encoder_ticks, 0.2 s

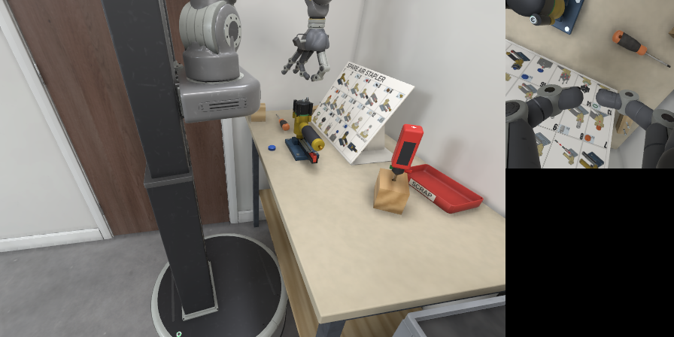R joints -45 21 -16 117 -5 51 -97, 459 230 1051, -1 -2 -100, -29 96 -1, 14, tips 0 -20 158, 30 125 157, 0 17 160, -30 123 159. Torso joints 860. Base. Camera -32 -681 1295, 22 81 -54, 96 -28 -1
1541,2292,1861,3383,1988,2624,946,14,0,-20,158,30,125,157,0,17,160,-30,123,159,860,0,0,2048

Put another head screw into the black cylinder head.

1558,2357,1903,3313,1992,2623,871,14,0,-20,158,30,125,157,0,17,160,-30,125,157,860,0,0,2048
